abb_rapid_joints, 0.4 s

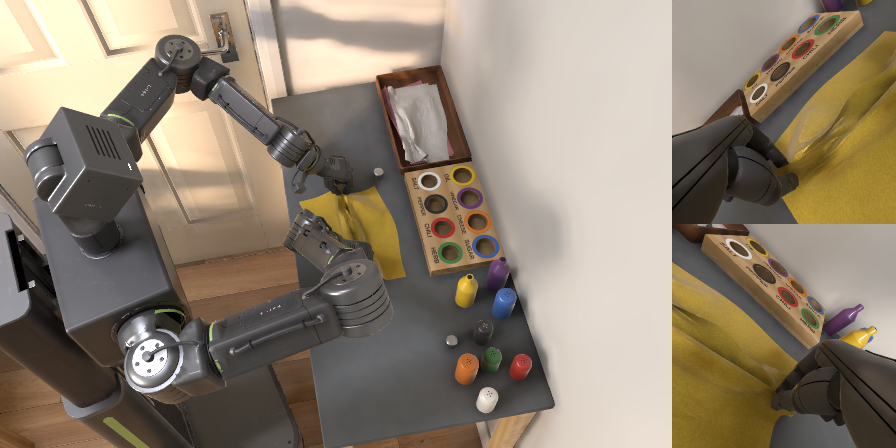R joints 101 12 -127 112 52 -74 130, 470 -33 35, 0 0 -100, 96 -28 0, 0, tips 12 40 105, 13 51 105, 6 38 53, -8 36 47, -18 35 43. L joints 81 52 -104 114 42 -53 65, 515 157 39, -1 0 -100, -96 27 1, 0, tips 13 -37 103, 13 -49 104, 6 -38 53, -9 -36 47, -18 -35 43. Torso joints 686. Base. Camera 218 -659 1311, 17 50 -85, 91 -42 -6
T_ROB_R: MoveAbsJ [100.9,12.3,-127.4,112.5,51.9,-74.1,129.9], vmax, fine, tool0;
T_ROB_R: g_MoveTo 0.0;
T_ROB_R: Set_thumb [12.4,39.9,104.5];
T_ROB_R: Set_index [13.0,51.3,104.9];
T_ROB_R: Set_middle [5.5,38.1,53.5];
T_ROB_R: Set_ring [-8.4,35.9,47.1];
T_ROB_R: Set_little [-18.3,35.2,42.8];
T_ROB_L: MoveAbsJ [81.4,51.5,-104.1,113.5,41.8,-52.7,65.1], vmax, fine, tool0;
T_ROB_L: g_MoveTo 0.0;
T_ROB_L: Set_thumb [13.5,-36.5,102.8];
T_ROB_L: Set_index [13.4,-48.7,104.1];
T_ROB_L: Set_middle [5.7,-37.7,52.7];
T_ROB_L: Set_ring [-8.5,-36.1,47.0];
T_ROB_L: Set_little [-18.3,-35.2,42.9];
Set_torso [686.3];
Set_base [0.0,0.0,0.0];

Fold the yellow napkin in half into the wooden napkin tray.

T_ROB_R: MoveAbsJ [99.3,11.5,-127.8,113.5,49.8,-75.0,132.2], vmax, fine, tool0;
T_ROB_R: Set_thumb [14.4,56.5,97.7];
T_ROB_R: Set_index [15.0,37.3,99.9];
T_ROB_R: Set_middle [5.5,37.8,52.8];
T_ROB_R: Set_ring [-8.5,36.1,47.0];
T_ROB_R: Set_little [-17.9,34.4,42.9];
T_ROB_L: Set_thumb [14.5,-46.0,99.0];
T_ROB_L: Set_index [15.5,-38.8,100.8];
T_ROB_L: Set_middle [5.7,-37.8,52.7];
T_ROB_L: Set_ring [-9.0,-35.5,46.6];
T_ROB_L: Set_little [-17.9,-34.8,43.0];
Set_base [0.1,0.0,0.0];
